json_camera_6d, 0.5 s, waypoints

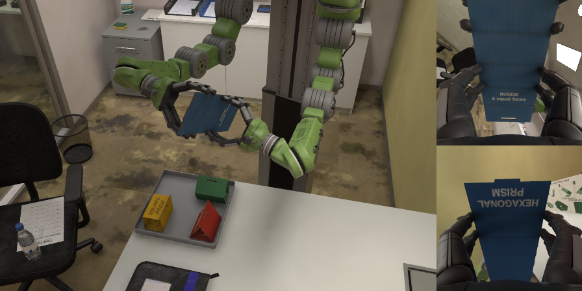R -53 -84 1084, 80 49 -34, -42 87 26, 113, tips 18 -66 148, 18 64 147, -18 64 147, -18 -65 147. L 7 -81 1169, -81 -48 34, 41 -87 -26, 95, tips 19 56 148, 18 -55 148, -18 -55 147, -18 58 147. Base. Camera 1250, -2 -76 -64
{"right": {"position": [-0.053, -0.084, 1.084], "rotation": [-0.424, 0.068, -0.903, -0.419, 0.869, 0.262], "gripper": 0.113, "thumb": [0.018, -0.066, 0.148], "index": [0.018, 0.064, 0.147], "middle": [-0.018, 0.064, 0.147], "ring": [-0.018, -0.065, 0.147]}, "left": {"position": [0.007, -0.081, 1.169], "rotation": [-0.422, 0.074, -0.904, 0.409, -0.874, -0.262], "gripper": 0.095, "thumb": [0.019, 0.056, 0.148], "index": [0.018, -0.055, 0.148], "middle": [-0.018, -0.055, 0.147], "ring": [-0.018, 0.058, 0.147]}, "base": [0.000, 0.000, 0.000]}

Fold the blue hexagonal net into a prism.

{"right": {"position": [-0.054, -0.085, 1.084], "rotation": [-0.421, 0.075, -0.904, -0.410, 0.873, 0.264], "gripper": 0.098, "thumb": [0.018, -0.038, 0.150], "index": [0.018, 0.020, 0.146], "middle": [-0.018, 0.021, 0.147], "ring": [-0.018, -0.021, 0.147]}, "left": {"position": [0.017, -0.075, 1.165], "rotation": [-0.427, 0.077, -0.901, 0.402, -0.876, -0.266], "gripper": 0.113, "thumb": [0.019, 0.064, 0.146], "index": [0.018, -0.064, 0.147], "middle": [-0.018, -0.064, 0.147], "ring": [-0.018, 0.065, 0.146]}, "base": [0.000, 0.000, 0.000]}
